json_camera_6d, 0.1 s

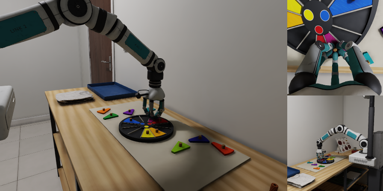R 51 99 890, -2 96 28, 33 -26 91, 17, tips 0 -17 146, 17 -5 147, 10 13 147, -9 13 147, -15 -5 147. Base. Camera 386, 3 -96 -28
{"arm": {"position": [0.051, 0.099, 0.890], "rotation": [-0.944, -0.115, 0.308, 0.328, -0.260, 0.908], "gripper": 0.017, "thumb": [0.000, -0.017, 0.146], "index": [0.017, -0.005, 0.147], "middle": [0.010, 0.013, 0.147], "ring": [-0.009, 0.013, 0.147], "little": [-0.015, -0.005, 0.147]}, "base": [0.000, 0.000, 0.000]}

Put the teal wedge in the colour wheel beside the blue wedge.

{"arm": {"position": [0.051, 0.074, 0.890], "rotation": [-0.938, -0.080, 0.337, 0.344, -0.322, 0.882], "gripper": 0.030, "thumb": [0.000, -0.024, 0.146], "index": [0.022, -0.007, 0.147], "middle": [0.014, 0.019, 0.147], "ring": [-0.013, 0.019, 0.147], "little": [-0.022, -0.007, 0.147]}, "base": [0.000, 0.000, 0.000]}
